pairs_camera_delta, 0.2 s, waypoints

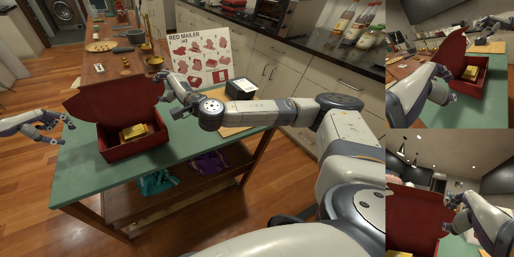R -117 -134 539, -73 1 68, -14 -98 -13, 41, tips 15 19 125, 24 75 126, 6 75 125, -10 41 65, -22 40 58. L -404 16 496, 53 49 70, -27 87 -41, 37, tips 15 -21 125, 24 -72 125, 6 -72 125, -10 -40 65, -22 -39 58. Base. Camera 1288, 0 -69 -72

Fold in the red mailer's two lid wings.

R: position x=+28 y=-16 z=+32 rotation rx=-17.5 ry=-6.4 rz=+3.4 grip=-1 thumb thumb_x=+0 thumb_y=+0 thumb_z=+0 ring ring_x=+0 ring_y=-1 ring_z=+1 little little_x=+1 little_y=+0 little_z=+0 | L: position x=-20 y=-9 z=-6 rotation rx=-2.5 ry=-3.1 rz=-19.2 grip=-1 thumb thumb_x=+0 thumb_y=+0 thumb_z=+0 index index_x=+0 index_y=+0 index_z=+0 middle middle_x=+0 middle_y=+0 middle_z=+0 ring ring_x=+0 ring_y=+0 ring_z=+0 little little_x=+1 little_y=+0 little_z=+1 | base forward=+0 left=+0 turn_left=+0.0
